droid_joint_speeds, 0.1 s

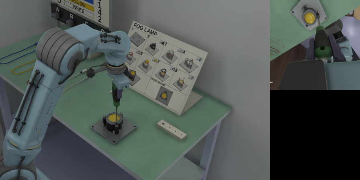R joints 29 20 41 104 -36 71 21, 511 19 1023, 0 -1 -100, -39 -92 1, 31. Torso joints 460. Base. Camera -241 -696 1807, 62 51 -60, 66 -75 5

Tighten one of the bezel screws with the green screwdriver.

[0.03, -0.03, 0.01, -0.03, 0.01, 0.06, -0.06, 0.70, 0.000, 0.000, 0.000, 0.00]
